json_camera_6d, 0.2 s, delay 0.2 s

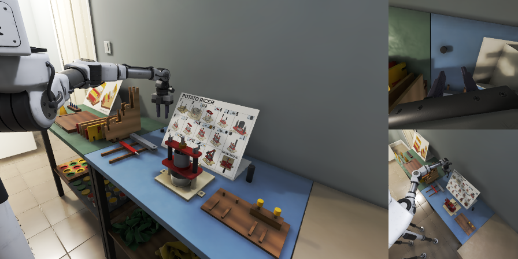R -180 -79 1032, -6 92 38, 95 17 -26, 38. Base. Camera 456, 6 -92 -38
{"arm": {"position": [-0.180, -0.079, 1.032], "rotation": [0.304, -0.347, 0.887, 0.951, 0.165, -0.262], "gripper": 0.038}, "base": [0.000, 0.000, 0.000]}

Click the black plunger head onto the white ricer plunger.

{"arm": {"position": [-0.193, -0.044, 1.094], "rotation": [-0.199, -0.383, 0.902, 0.978, -0.021, 0.207], "gripper": 0.038}, "base": [0.000, 0.000, 0.000]}
